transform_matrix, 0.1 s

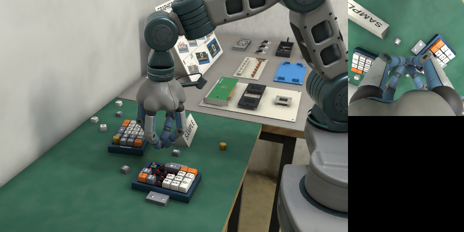R 438 -132 68, 0 -1 -100, 43 90 0, 11, tips 0 -15 156, 16 0 156, 0 16 156, -15 0 156. Base. Camera 405 638 530, 0 -89 -46, -100 -1 1
matrix: -0.901 0.434 0.002 0.438 0.434 0.901 -0.006 -0.132 -0.004 -0.005 -1.000 0.068; gripper: 0.011; thumb: 0.000 -0.015 0.156; index: 0.016 0.000 0.156; middle: 0.000 0.016 0.156; ring: -0.015 0.000 0.156
base: 0.000 0.000 0.000

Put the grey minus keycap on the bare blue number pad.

matrix: -0.926 0.378 0.002 0.436 0.378 0.926 0.003 -0.098 -0.001 0.003 -1.000 0.063; gripper: 0.000; thumb: 0.000 -0.008 0.153; index: 0.005 0.000 0.151; middle: 0.000 0.006 0.151; ring: -0.005 0.000 0.151
